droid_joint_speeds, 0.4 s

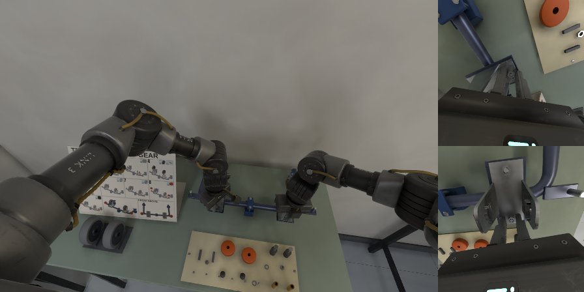R joints 63 24 -93 82 -72 -22 138, 492 -189 83, 0 0 -100, 13 -99 0, 20. L joints 78 3 -125 78 -53 -5 -140, 492 81 82, 0 0 -100, -79 61 0, 20. Torso joints 926. Base. Camera 130 12 816, 68 10 -73, 15 -99 0

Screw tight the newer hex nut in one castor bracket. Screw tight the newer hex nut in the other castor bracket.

[0.09, -0.01, -0.17, 0.02, 0.10, 0.09, -1.04, 0.82, -0.12, 0.07, 0.26, -0.05, -0.20, -0.13, 0.96, 0.82, 0.000, 0.000, 0.000, 0.000]
